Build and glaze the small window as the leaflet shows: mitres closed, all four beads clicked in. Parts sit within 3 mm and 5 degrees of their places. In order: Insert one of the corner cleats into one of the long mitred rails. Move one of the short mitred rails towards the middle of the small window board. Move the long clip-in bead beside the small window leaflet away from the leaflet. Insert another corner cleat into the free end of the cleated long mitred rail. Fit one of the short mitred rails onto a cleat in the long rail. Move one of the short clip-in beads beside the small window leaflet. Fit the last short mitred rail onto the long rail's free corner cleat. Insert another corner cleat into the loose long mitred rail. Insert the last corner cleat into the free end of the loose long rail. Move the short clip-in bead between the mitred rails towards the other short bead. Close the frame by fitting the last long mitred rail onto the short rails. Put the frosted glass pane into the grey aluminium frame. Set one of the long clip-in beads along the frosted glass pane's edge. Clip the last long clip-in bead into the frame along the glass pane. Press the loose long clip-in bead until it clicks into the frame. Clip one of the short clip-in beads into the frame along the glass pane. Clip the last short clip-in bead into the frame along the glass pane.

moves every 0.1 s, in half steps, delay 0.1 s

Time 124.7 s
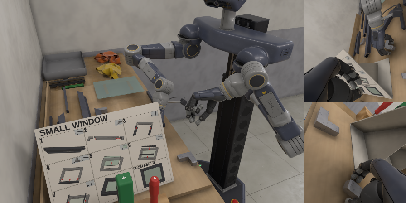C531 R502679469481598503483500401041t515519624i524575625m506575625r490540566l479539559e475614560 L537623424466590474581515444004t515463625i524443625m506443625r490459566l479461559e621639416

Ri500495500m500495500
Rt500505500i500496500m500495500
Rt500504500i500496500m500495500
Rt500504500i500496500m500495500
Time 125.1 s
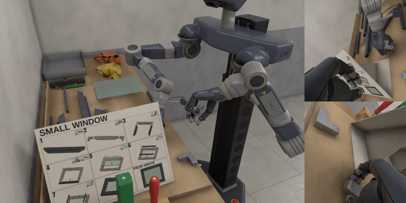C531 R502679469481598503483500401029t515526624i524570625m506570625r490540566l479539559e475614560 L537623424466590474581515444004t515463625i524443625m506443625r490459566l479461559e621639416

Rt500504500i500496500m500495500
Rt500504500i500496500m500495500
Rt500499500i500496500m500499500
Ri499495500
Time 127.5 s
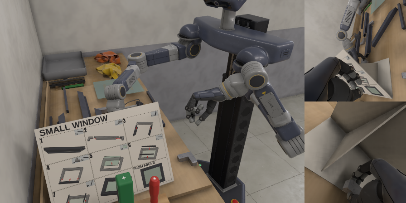C531 R464673439479598495531502405017t515531624i524564625m507564626r489542556l478542551e482619541 L537623424466590474581515444004t515463625i524443625m506443625r490459566l479461559e621639416

hold
hold
hold
R501506507494498500500
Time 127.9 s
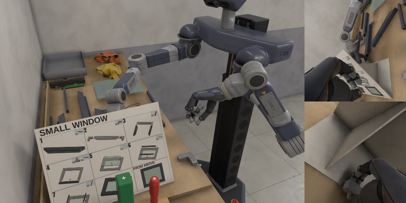C531 R464676439478598495531502405017t515531624i524564625m507564626r489542556l478542551e482620541 L537623424466590474581515444004t515463625i524443625m506443625r490459566l479461559e621639416

R499512511492498496500
R496508517
R498500520
R497498521
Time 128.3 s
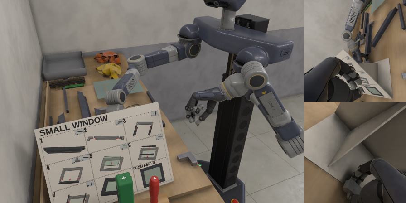C531 R464678441480598492532498405017t515531624i524564625m507564626r489542556l478542551e481623544 L537623424466590474581515444004t515463625i524443625m506443625r490459566l479461559e621639416

R495498519
R496498514
hold
hold
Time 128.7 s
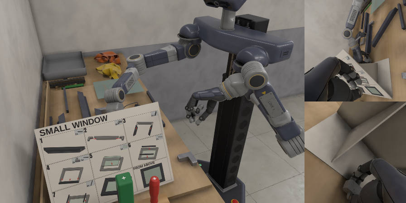C531 R463678444480598492532498405017t515531624i524564625m507564626r489542556l478542551e480623547 L537623424466590474581515444004t515463625i524443625m506443625r490459566l479461559e621639416

hold
R497498515498498501500
R493498526
R490498529
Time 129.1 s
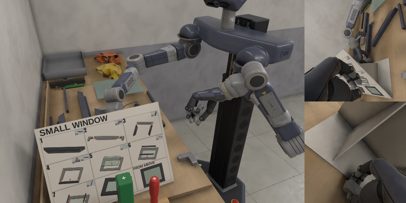C531 R462678446480597491533498406017t515531624i524564625m507564626r489542556l478542551e480624549 L537623424466590474581515444004t515463625i524443625m506443625r490459566l479461559e621639416

R492498528
R492498525
R494498521e496498517
R495498519e496496514
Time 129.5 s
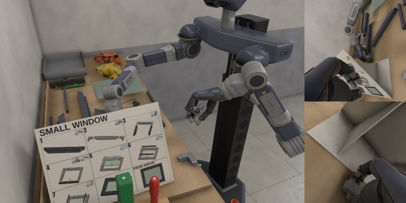C531 R460678451480597491533498406017t515531624i524564625m507564626r489542556l478542551e478625554 L537623424466590474581515444004t515463625i524443625m506443625r490459566l479461559e621639416

R494498521e497500515
R494498521m498485493r500501500e499504517
R494498518e498502510
R496498511e500500506
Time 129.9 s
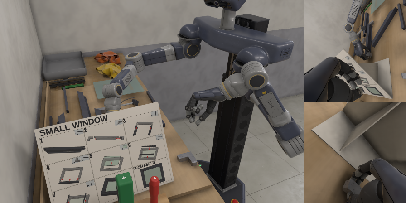C531 R459678455480597491533498406017t515531624i524564625m507564626r490543556l478542551e477624558 L537623424466590474581515444004t515463625i524443625m506443625r490459566l479461559e621639416

R498498507e500502500
R498498504
hold
Rt501520493i499491497m499489495
Rt500507498i500497499m500496498
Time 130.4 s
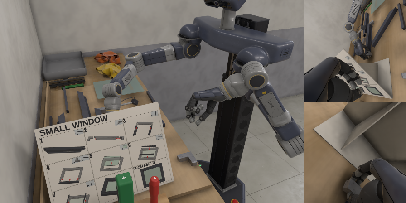C531 R459678456480598491533498406018t515531624i524564625m506564626r490543556l478542551e477625559 L537623424466590474581515444004t515463625i524443625m506443625r490459566l479461559e621639416

Rt500499500i500501500m500501500
Rt500498500i500502500m500502500
Rt500497500i500503500m500503500
Rt500496500i500504500m500503500
Rt500489500i499510500m500510500r500498503l500499501
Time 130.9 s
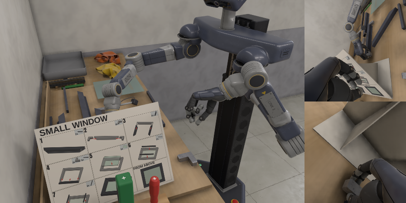C531 R458678456480597491533498406025t515528624i524568625m506568626r490543556l478542551e477625559 L537623424466590474581515444004t515463625i524443625m506443625r490459566l479461559e621639416

Rt500491500i499507500m500508500r500499503l501498505
Rr500498506l500499504
Rm500501499r500500504l500499503
Rl500500502
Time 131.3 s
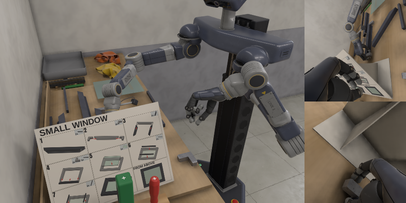C531 R458678456480597491533498406041t515519624i523575625m506576626r490541561l478540555e477625559 L537623424466590474581515444004t515463625i524443625m506443625r490459566l479461559e621639416

Rr500500502
Rr500500502l501500502
Rr500500502
Rr500500502l501500502
R501494504t500497500i500503500m500503500
R501470504
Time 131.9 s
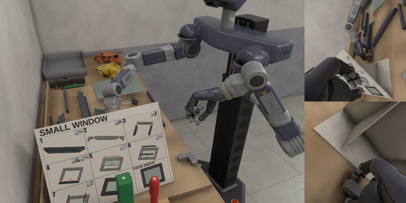C531 R459678456480597491533498406042t515518624i523575625m506576625r490541565l479540559e477624559 L537623424466590474581515444004t515463625i524443625m506443625r490459566l479461559e621639416

R504444507498498501500t500497500r500499501e493470504
R513434528498488504500l500499501e490468529
R522436554498476507500e491480555
R531452584496464511500e494498580
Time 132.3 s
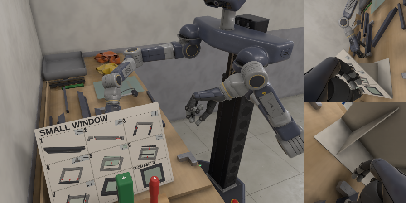C531 R460667460478597489539498408047t515516624i523578625m506578625r490540566l479539559e475619562 L537623424466590474581515444004t515463625i524443625m506443625r490459566l479461559e621639416

R538472604493454514500e501514598
R541490614490448513500e512532605
R542504616490448513500e522540601
R543518613489448512500e531546594
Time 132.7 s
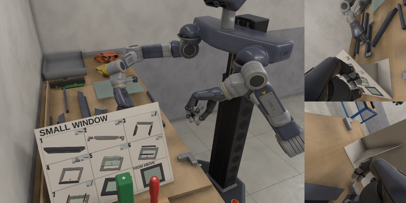C531 R468661482474593474568499427047t515516624i523578625m506578625r490540566l479539560e475622583 L537623425466590474581515444004t515463625i524443625m506443625r490459566l479461559e621639416

R539524606489452509500e538548583
R532524585492460506500e535540564
R523520562494470505500e528528542
R514512532497484503500
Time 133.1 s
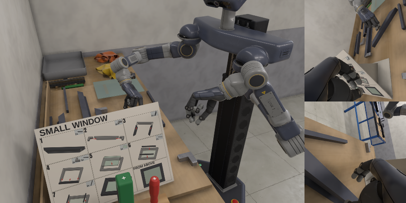C531 R475666502478589459588500453047t515516624i523578625m506578625r490540566l479539560e483631602 L537623425466590474581515444004t515463625i524443625m506443625r490459566l479461559e621639416

hold
R501502502
hold
R501504502
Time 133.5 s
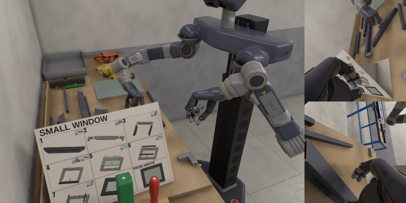C531 R476667504479588458590500457047t515516624i523578625m506578625r490540566l479539560e485633605 L537623424466590474581515444004t515463625i524443625m506443625r490459566l479461559e621639416

R504522505
R505542506
R504550505
R501546502e507516499
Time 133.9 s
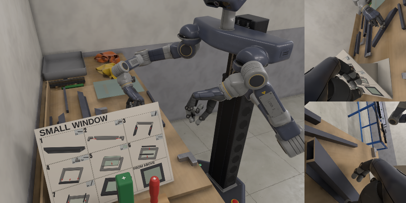C531 R476674505480588458590500457047t515516624i523578625m506578625r490540566l479539560e486636606 L537623425466590474581515444004t515463625i524443625m506443625r490459566l479461559e621639416

R501526502e503504500
R501506502e500502497
R501500502500500500500
hold
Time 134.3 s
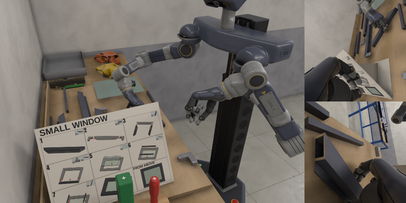C531 R476679505479588458590500456047t515516624i523578625m506578625r490540566l479539560e487639606 L537623425466590474581515444004t515463625i524443625m506443625r490459566l479461559e621639416

Rt500505500i500496500m500496500
Ri500495500
Rt500505500i500495500m500496500
Rt500504500i500495500m500496500
Rt500504500i500495500m500496500
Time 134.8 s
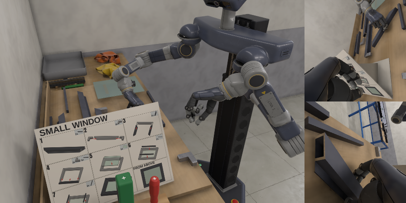C531 R476679505480588458590500456038t515520624i523573625m506574625r490540566l479539560e487639606 L537623425466590474581515444004t515463625i524443625m506443625r490459566l479461559e621639416

Rt500504500i500495500m500496500
Rt500504500i500495500m500496500
Rt500504500i500495500m500496500
Rt500504500i501500500m500496500
Rt500499500i500501500m500496501
Rt500506499i500495499m500498500
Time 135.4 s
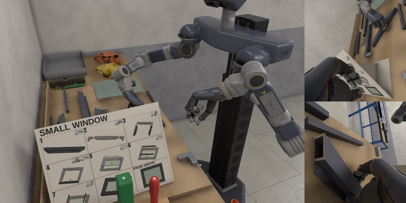C531 R476678505480588458590500456027t515525625i524568626m506568625r490540566l479539560e487639606 L537623425466590474581515444004t515463625i524443625m506443625r490459566l479461559e621639416

Rt501517495i499488497m500493497r500500498l501501498
Rt503528490i498484495m500488494r500500497
Rt503531489i498484495m499487494l501500497
Rr500500497l501500497
Rm499487495r500500497
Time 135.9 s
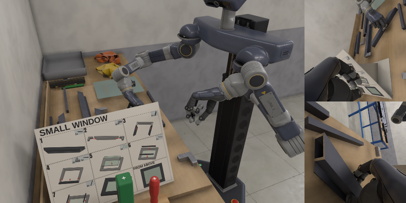C531 R476679505480588458590500456024t515527624i524566625m506566625r490540563l479539557e487639606 L537623425466590474581515444004t515463625i524443625m506443625r490459566l479461559e621639416

Ri497484495l500500498
Rr500500497l500500498
R503494503
R501474502r500501497l500501498
R502452499500502500500
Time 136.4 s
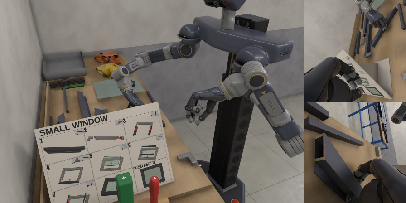C531 R476678505480588458590500456024t515527624i524566626m506566625r490540560l479539554e487639606 L537623425466590474581515444004t515463625i524443625m506443625r490459566l479461559e621639416

R509438489500506500500
R519438476500516500500r500501498l500501498e484468493
R536450449501534502500e479462484
R551468424501548502500e470458465
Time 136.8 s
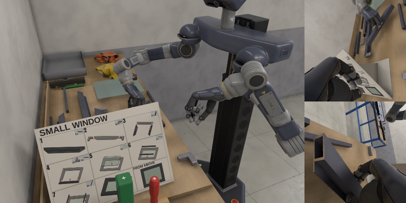C531 R478665501475589461585500448024t515527624i523566626m506566625r490541557l478541552e483631604 L537623425466590474581515444004t515463625i524443625m506443625r490459566l479461559e621639416

R559484414500552500500r500501499l500501499e465456446
R559494414497552500500e470484426
R559506414497552500500e482532398
R557518413498554501500e491550377
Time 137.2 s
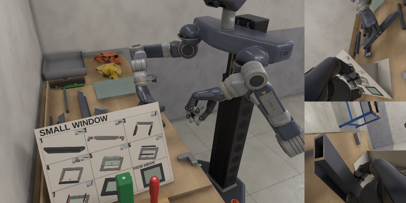C531 R489663485464589472563501422024t515527624i523566626m506566625r490542556l478542551e478626593 L537623424466590474581515444004t515463625i524443625m506443625r490459566l479461559e621639416

R547534429497546503500e501542392
R531548453496530501500e510538431
R515552480498516501500e512536471
R506546498e512530495
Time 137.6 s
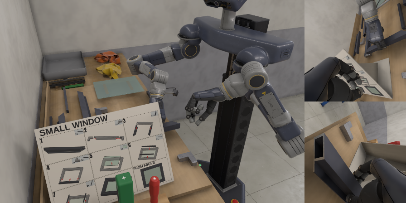C531 R499670470457589484535500406024t515527624i523566626m506566625r490542556l478542550e478635572 L537623424466590474581515444004t515463625i524443625m506443625r490459566l479461559e621639416

R501528504e508518504
R500512503e503506503
hold
hold
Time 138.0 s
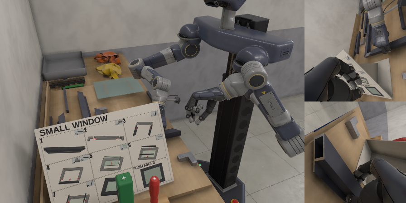C531 R499677469456588485532501405024t515527624i523566626m506566625r490542556l478542550e480639571 L537623425466590474581515444004t515463625i524443625m506443625r490459566l479461559e621639416

R497504503499498498500
R490508501
R480506498
R475500495
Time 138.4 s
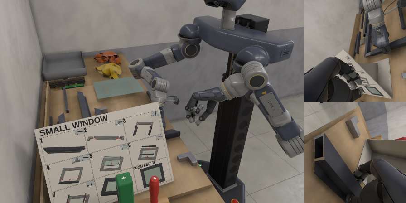C531 R498679468456589484533500406024t515527624i523566626m506566625r490542556l478542550e480639572 L537623424466590474581515444004t515463625i524443625m506443625r490459566l479461559e621639416

R472498495
R472498492
R474500493
R475500495
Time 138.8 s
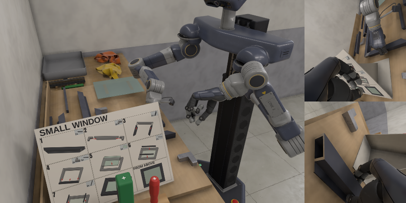C531 R491679466456589485533500406024t515527624i523566626m506566625r490542556l478542550e480638572 L537623424466590474581515444004t515463625i524443625m506443625r490459566l479461559e621639416

R478500495
R481500495
R482500497
R482500497
